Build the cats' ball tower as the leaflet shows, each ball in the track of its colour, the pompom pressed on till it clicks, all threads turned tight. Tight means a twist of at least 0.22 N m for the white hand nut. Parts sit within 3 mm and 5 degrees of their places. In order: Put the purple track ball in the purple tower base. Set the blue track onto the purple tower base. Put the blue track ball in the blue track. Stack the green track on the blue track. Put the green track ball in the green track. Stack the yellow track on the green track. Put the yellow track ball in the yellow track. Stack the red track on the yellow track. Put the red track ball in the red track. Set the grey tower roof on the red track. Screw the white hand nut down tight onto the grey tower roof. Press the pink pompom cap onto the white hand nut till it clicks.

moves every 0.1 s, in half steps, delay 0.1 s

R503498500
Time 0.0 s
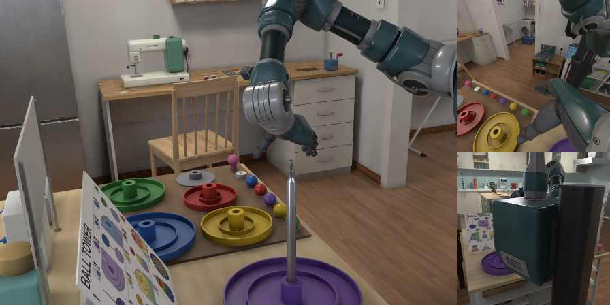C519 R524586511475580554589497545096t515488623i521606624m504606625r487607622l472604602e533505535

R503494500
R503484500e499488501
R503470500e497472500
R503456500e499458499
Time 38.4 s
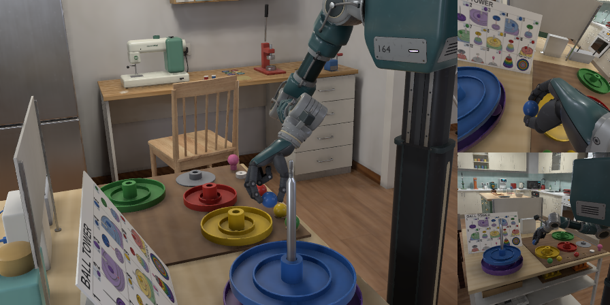C519 R517618513502593464400500495031t516522624i524568625m506568625r490543556l478542551e539589613

R512508397497464500500e475500429
R511520410499472499500e486502438
R508530429500482500500e496504448
R506542457499492501500e506506473
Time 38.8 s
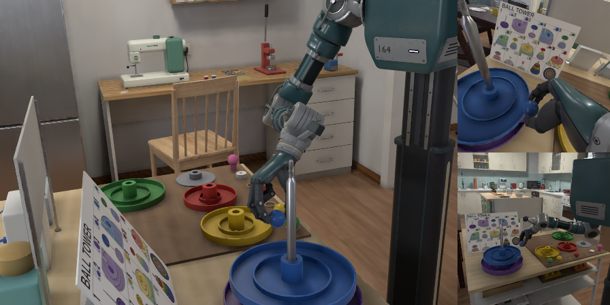C519 R519620492511593465404501470031t516522624i524568625m506568625r490543556l478542551e534590598

R505548483
R504544498499500499500
R503532500
R503518500
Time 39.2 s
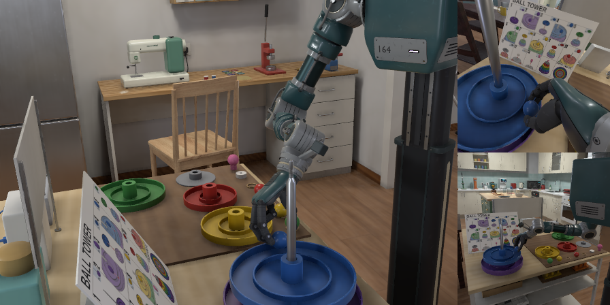C519 R519629486513593465406500467031t516522624i524568625m506568625r490543556l478542551e536591594

hold
R501502501
hold
hold
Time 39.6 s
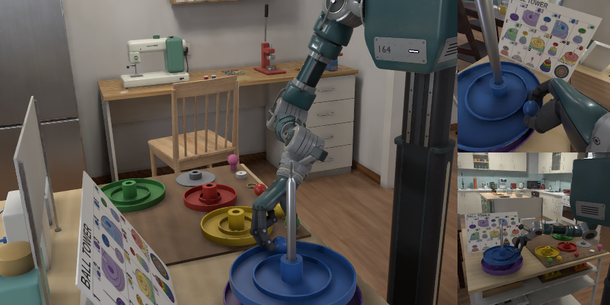C519 R519631486513593465406500467031t516521624i524568625m506568625r490543556l478542551e537591594

R501500501t500508499i499496499m500497499
Rt499500500i500499500m500499500
R501500501t500499500i500501500m500501500
Rt500499500i500502500m500502500
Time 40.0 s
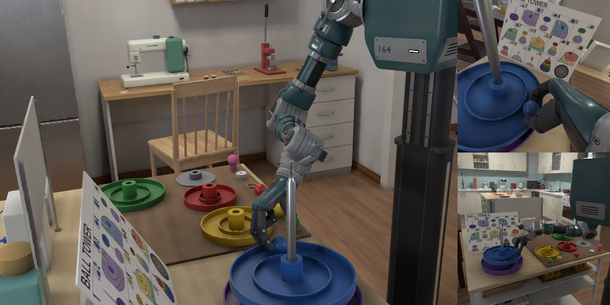C519 R519631486513593465406501467033t516520625i524568625m506568625r490543556l478542551e536591594

Rt500499500i500503500m500503500
Rt500498500i500503500m500503500
R503500500t500496500i500503500m500504500
Rt500498500i500504500m500504500r500499502l500499501
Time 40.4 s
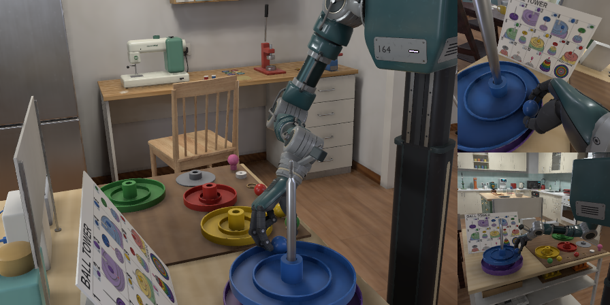C519 R519631486513593465406501467037t516519625i524571625m506571625r490543556l478542551e536591594

Rt499500500r501496503l500500503
Ri499502500m500502500r500499505l501498505
Rr500499504l500499503
Rt500501500r500500503l501497504
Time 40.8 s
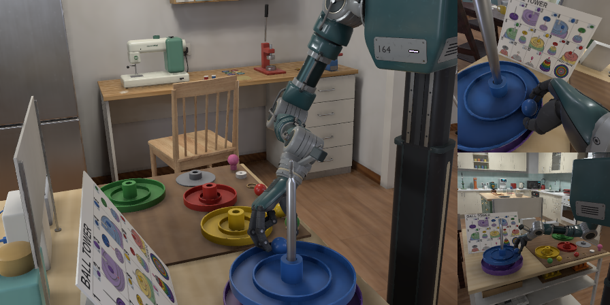C519 R519631486513593465406501467042t515517625i524575625m507575625r490540559l478541554e537591594

Rr500500502l501499503
Rr500500502
Rr500500502
R503498503r500500502l500500502
Rr500500502
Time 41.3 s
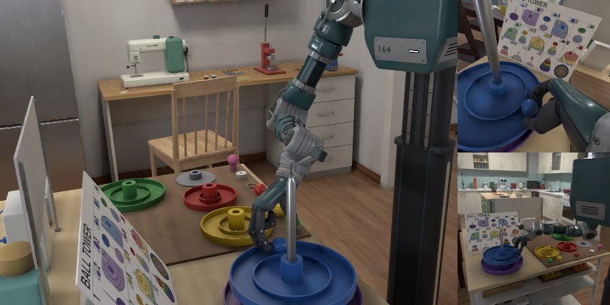C519 R519631486513593465406501467042t515518625i523575625m507575625r490540564l479539559e537591595

Rr500500502
hold
hold
R485476522499504501500t499494500i500506500m500506500r500500501
R467454545499508501500t499488499i500510500m500510500
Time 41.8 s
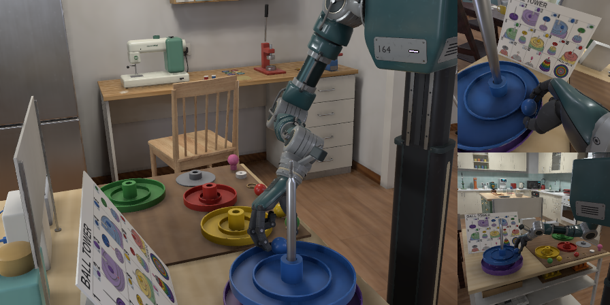C519 R518630488512593465405500467043t515517625i523576625m507576625r490540566l479539560e536591596

R445452569497516500500t499489500e474478558
R433468580497524500500t500494500e479476565
R428482586496528502500t501499500i500502500e488476570
R428488586496528502500e493476570
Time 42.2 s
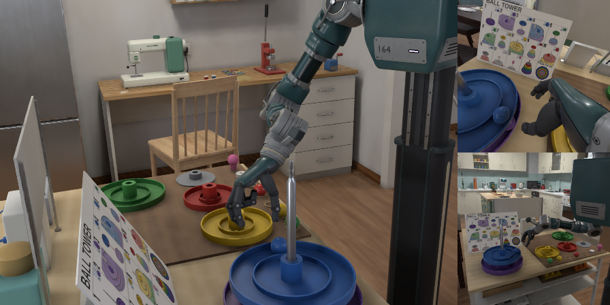C519 R507623501507592462402499480062t515507624i523585625m507585625r490540566l479539560e533588605

R428494586496528502500t500501500e495474568
R425496586496530502500e496472564
R425498586496530502500e499472561
R425500586496528502500e500472557
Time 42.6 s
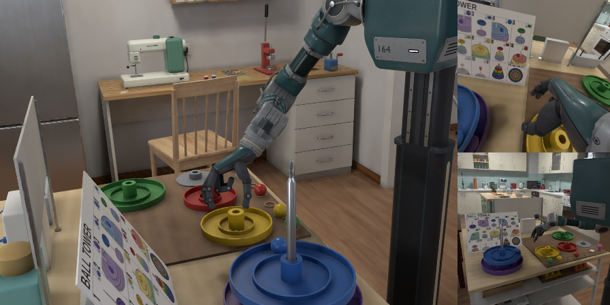C519 R489621521497591458400498503061t515508624i524585626m507585625r490540566l479539560e532581622

R428500586496528502500e500470554
R426500587496530502500e499470548
R425502586496530502500e502472542
R425504586496530502500e502474537
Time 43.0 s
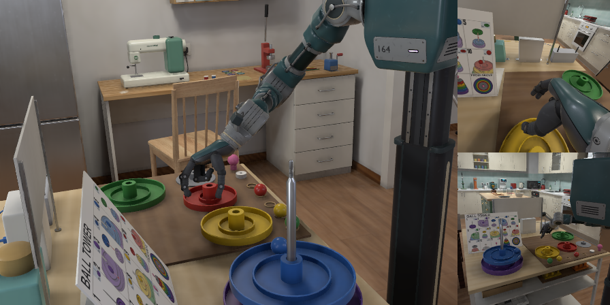C519 R473621539487589456403497523061t515508624i524585626m507585625r490540566l479539560e532575632

R426504584496528502500e500476533
R426504584496528502500e500478530
R425504586496530502500e501482523
R425504586496530502500e499484516
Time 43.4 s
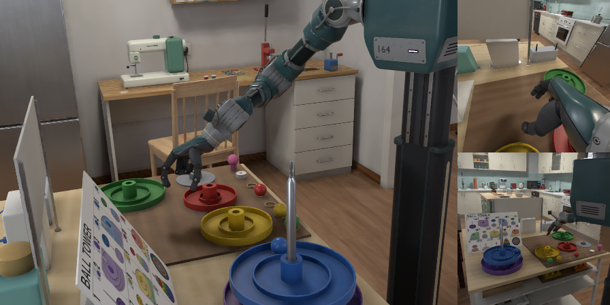C519 R457622557477587457409497542061t515508624i524585626m507585625r490540566l479539560e532571638

R425506586496530502500e498486511
R426506584496528502500e495490506
R426506584496528502500e493494502
R426506584496530502500e490496496
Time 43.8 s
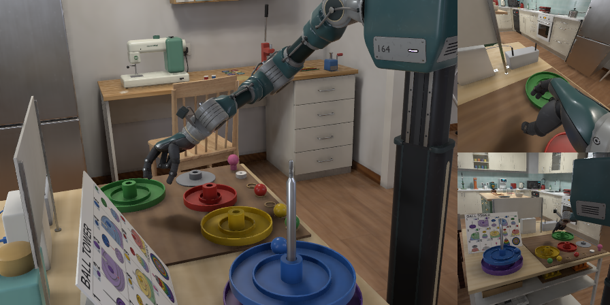C519 R441623574468586460420498559061t515508624i524585626m507585625r490540566l479539560e531568640

R425508583496530502500
R426510581496528502500
R431514576499524501500
R440516567499520501500
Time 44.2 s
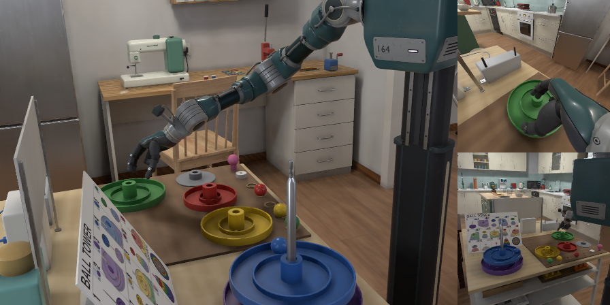C519 R427625590461584463431500573061t515508624i524585626m507585625r490540566l479539560e529569638

R453522552499514501500e482502478
R468524538
R484516521
hold
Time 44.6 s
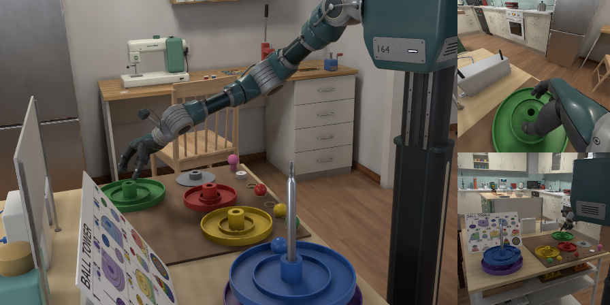C519 R417630600458584466437500578061t515508624i524585626m507585625r490540566l479539560e526569634

hold
hold
hold
R503498500
R504510498500502500500t500505500i500495500m500495500
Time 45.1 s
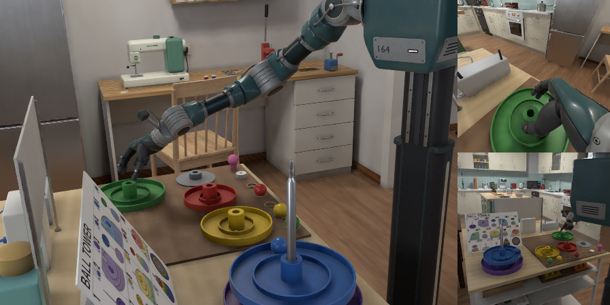C519 R417630600457584466437500578061t515508624i524585626m507585625r490540566l479539560e526569633

R506530497
R507544495t500505500m500495500
R504540498t500504500i500495500m500495500
R503526500t500504500i500495500m500495500
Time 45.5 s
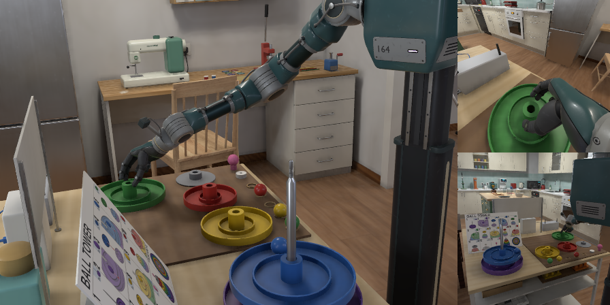C519 R418637600457584466438500578051t515514624i524580626m507579625r490540566l479539560e527573629

R504510501t500504500i500495500m500495500
Rt500504500i500495500m500495500
Rt500504500i500495500m500495500
R503498500t500504500i500495500m500495500
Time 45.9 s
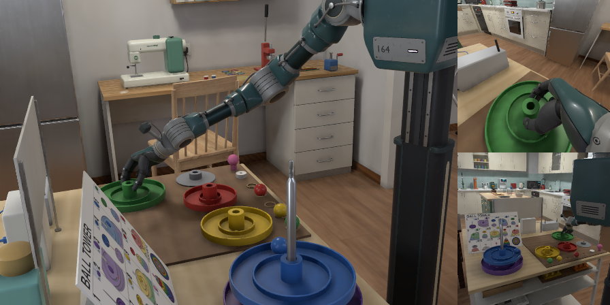C519 R418639600457584466438500579040t515518624i524573626m507573625r490540566l479539560e527574629

Rt500504500i500494500m500501500
Rt500504500i500500499m500502500
Rt500505499i500497499m500497499
Rt501515497i499491498m499491498r500500497l500500498
Rt502524493i498485497m499486496l501500497
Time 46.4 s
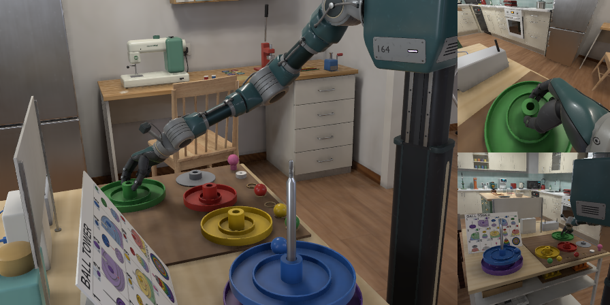C519 R418639600457584466438500579036t515521625i524572625m507573625r490540566l479539560e527574629

Rt502527492i498484496m499486495r500500497
Rt502528492i498484496m500486496r500500497l501501497
Rr500500497
Rl500500498
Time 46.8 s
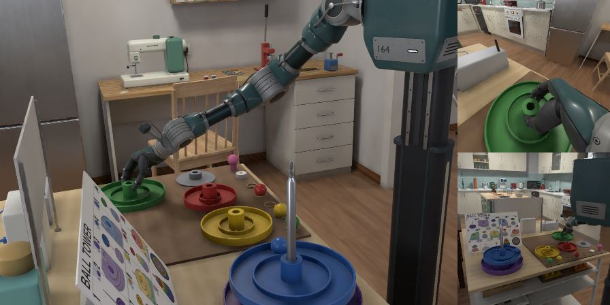C519 R418639600457584467438500579033t515522624i523570625m506571625r490540563l479539557e527574629

Rt503528491r500500497l500500498
R505480494
R515450484499498501500r500501497l500501498
R530422467499492501500e504470544
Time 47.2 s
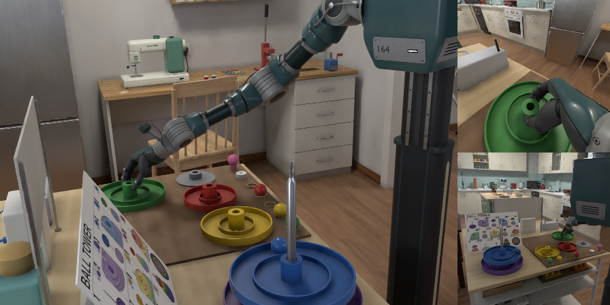C519 R418638599457584467438500579033t515522624i523570625m506571625r490540559l479540554e527574629

R547414451500484500500
R558418436500480500500m499486495r499501498l500501498
R562426426500478500500
R564434420500476500500e500474524
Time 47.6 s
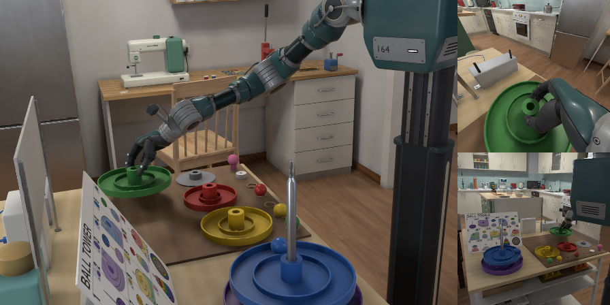C519 R427621588461584462430500572032t515523624i523570625m506571625r490542557l478541552e529567639

R565438419500474500500m500486495r500502499l500501499e495474520
R567442417499474499500e494480513
R568442416499476499500e492488506
R567442415500476500500e489490498
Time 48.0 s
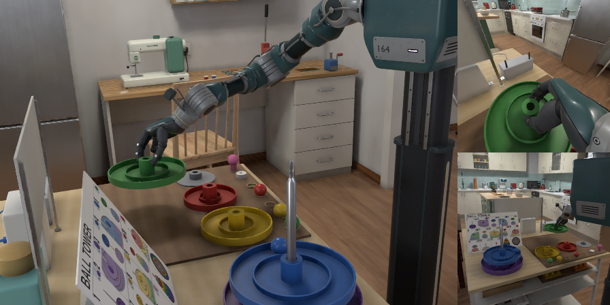C519 R440609571468584456419500559032t515523624i523570625m506571625r490543556l478542551e528563642

R567444415499476501500e487494494
R567444415499474501500e485498487
R568446416500474500500e482502481
R568444416500476500500e479504473
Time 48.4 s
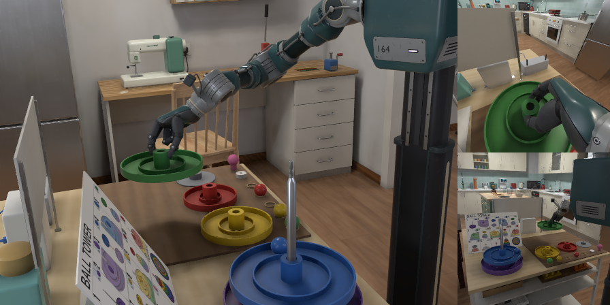C519 R452599555475584451411500546032t515523624i523570625m506571625r490543556l478542551e526563640

R568444416500476500500e477510466
R567444415499476501500e477512460
R567444415500474500500
R565442416500474500500
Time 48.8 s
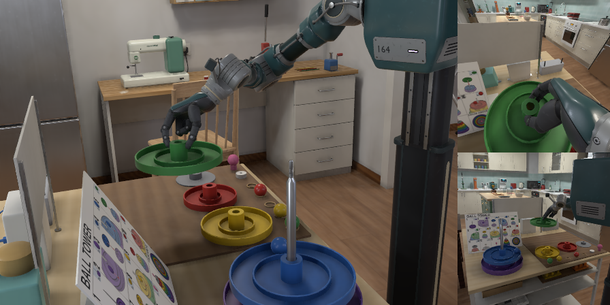C519 R467587536484584448404500529032t515523624i523570625m506571625r490543556l478542551e520566630

R567442417500476500500
R567442417499476501500
R568442416499476501500
R568444416500476500500e473506416
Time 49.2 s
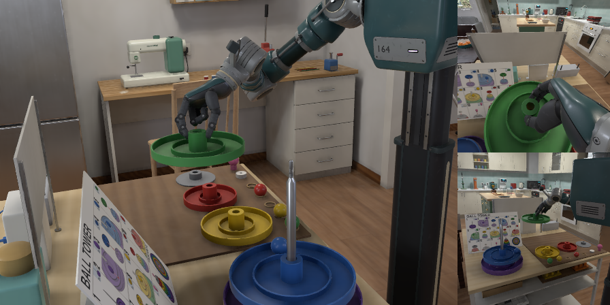C519 R480576518493584446401500512032t515523624i523570625m506571625r490543556l478542551e515570614

R568446416500476500500e475500412
R568448416500476500500e479498408
R569450415500476500500e483498403
R571456410500474500500e490496401
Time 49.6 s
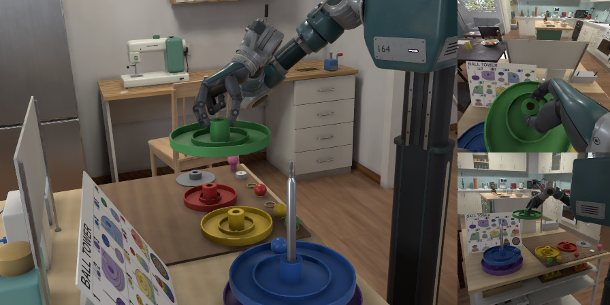C519 R494566501503584446400500495032t515523624i523570625m506571625r490543556l478542551e510570594

R571462407499474501500e497494402
R571472407500476500500e502492405
R571482407500476500500e510492409
R569494409499480499500e516496420
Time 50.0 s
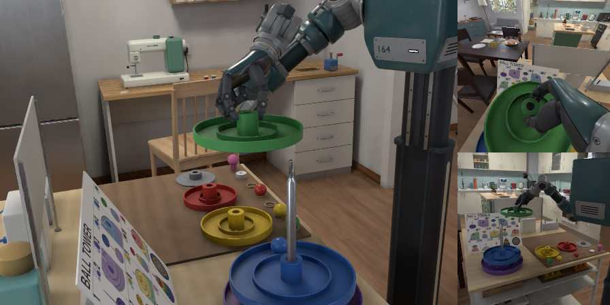C519 R508559481512584447403500478032t515523624i523570625m506571625r490543556l478542551e511568574

R565504416497484500500e521498430
R556508429499488501500t502527492
R547510443
R532506462499496499500
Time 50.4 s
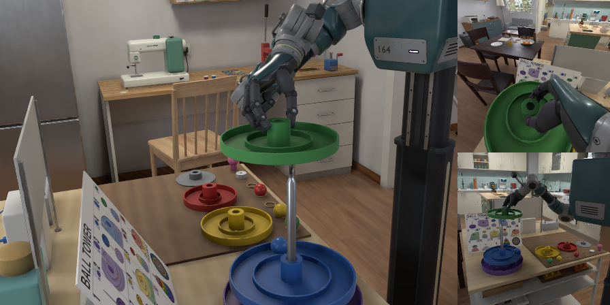C519 R520561465518584449406500467032t515523624i523570625m506571625r490543556l478542551e515568561

R519504482499498499500
hold
hold
hold
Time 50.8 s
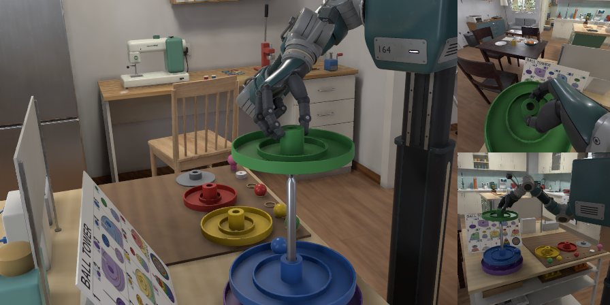C519 R523562461519584449406501466032t514523624i523570625m506571625r490543556l478542551e516569559

R501502499
R500510500
R499518501
R500520500
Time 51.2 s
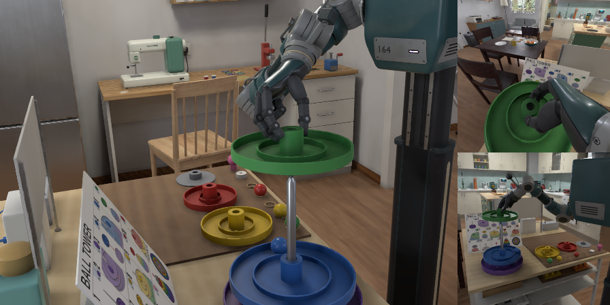C519 R522563461519584449406501466032t514523624i523570625m506571625r490543556l478542551e516569560

R501526501
R503538500
R504546501
R504548501
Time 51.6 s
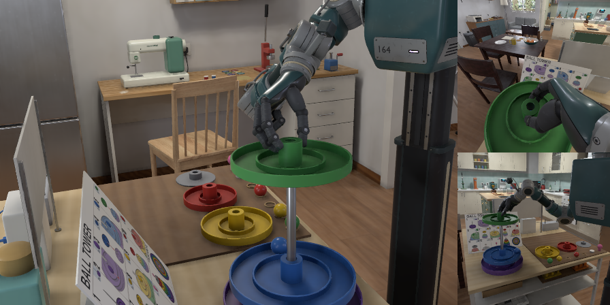C519 R522570461519584449406500466032t514523624i523570625m506571625r490543556l478542551e518573564

R503556503
R504568501
R504582501
R504594501
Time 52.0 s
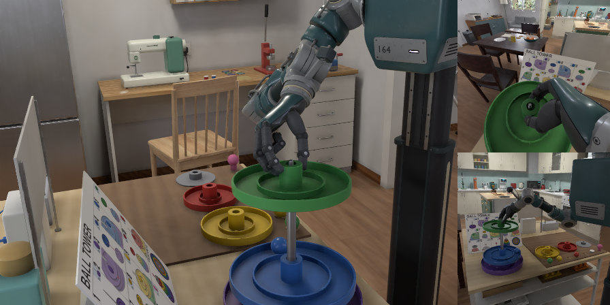C519 R522583462519584449406500466032t514523624i523570625m506571625r490543556l478542551e522579569

R503602503
R503600503
R504590504
R504578504
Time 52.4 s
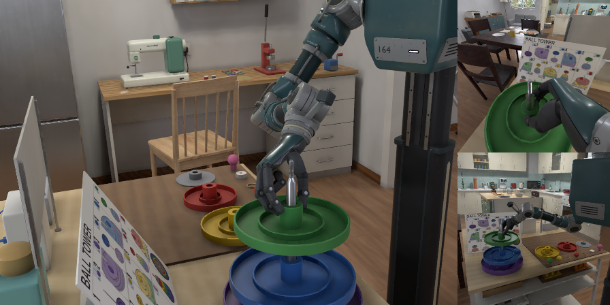C519 R522603462519584449406500466032t515523624i523570626m506571625r490543556l478542551e528585576

R504560504
R506544503
R506526503
hold
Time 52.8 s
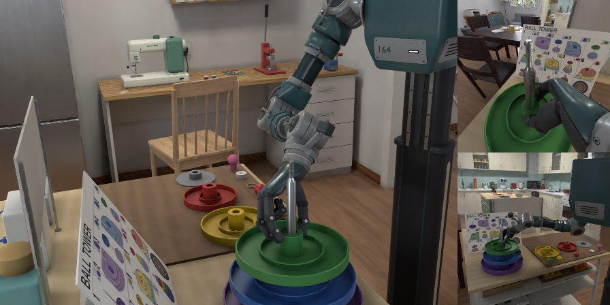C519 R522614462519584449406500466032t515523624i523571626m506571625r490543556l478542551e530587577

hold
Rt501521494i499488497m500489496
Rt500507499i500496499m500496499
Rt500499500i500501500m500501500
R503500503501500499500t500498500m500501500
Rt500498500i499501500m500501500
